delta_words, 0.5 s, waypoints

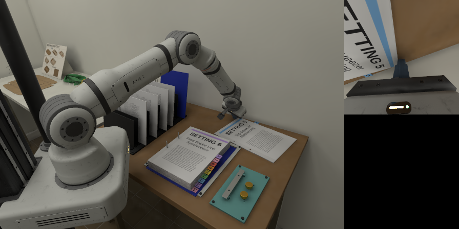R 284 599 992, 24 81 53, -68 -25 69, 0. Base. Camera 609, -4 49 87, 100 8 0

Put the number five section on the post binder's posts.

R right 49 down 1 near 34 tipaway 2 cw 7 tipright 2 B500500500
